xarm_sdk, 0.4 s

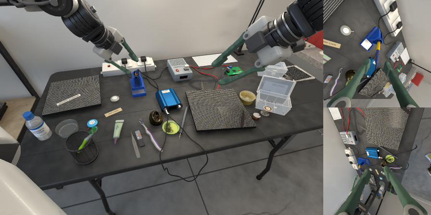R 673 112 287, 10 57 -81, -55 -65 -52, 44. L 668 469 206, 57 -8 -82, 81 -12 58, 44. Camera 225 43 554, 60 37 -71, 53 -85 0
right.set_servo_cartesian([673.0, 111.6, 287.5, -147.1, 14.6, -31.4])
right.set_gripper_position(301)
left.set_servo_cartesian([667.7, 469.1, 206.2, 144.8, -0.1, 81.8])
left.set_gripper_position(300)

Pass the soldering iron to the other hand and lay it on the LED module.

right.set_servo_cartesian([673.1, 111.7, 287.4, -147.2, 14.6, -31.4])
left.set_servo_cartesian([684.1, 466.5, 181.9, 145.1, 0.4, 82.8])
left.set_gripper_position(233)
